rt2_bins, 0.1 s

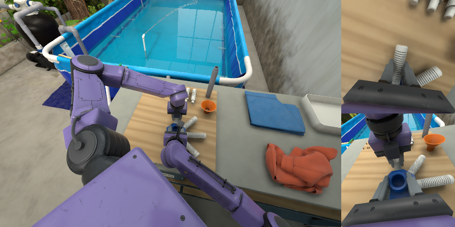R 357 293 95, 62 57 -55, 68 -73 0, 44. L 429 361 51, 8 7 -99, 68 -73 1, 26. Base. Head 47 53. Camera 101 55 678, 41 44 -80, 73 -68 0

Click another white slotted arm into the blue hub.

0 129 129 127 128 128 128 163 126 126 128 128 128 128 254 128 128 128 128 128
